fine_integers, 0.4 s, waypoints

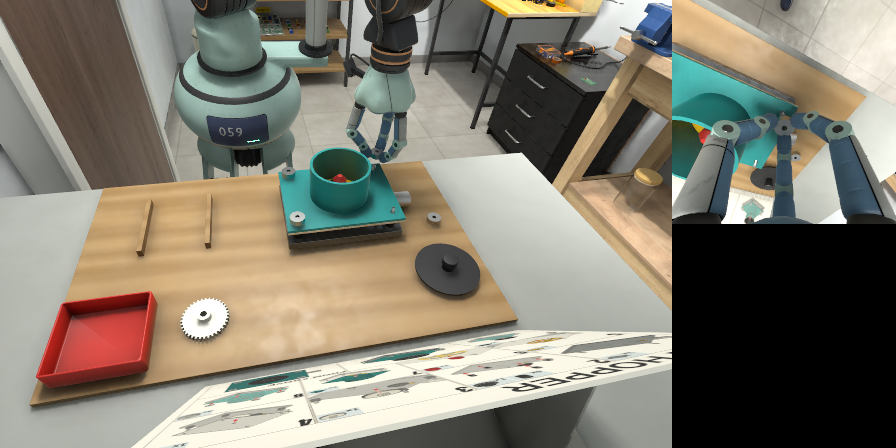R 374 268 95, 0 1 -100, 2 100 1, 18, tips 0 -17 146, 15 8 146, -14 8 146. Base. Camera 915 94 470, -69 14 -71, 15 99 5
37379,26767,9473,245,31375,95,1756,0,-1665,14610,1504,846,14636,-1409,846,14629,0,0,0

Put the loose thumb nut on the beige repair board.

36423,30328,10566,10646,29596,150,294,0,-661,14161,136,100,13890,-44,182,13927,-6,-3,0
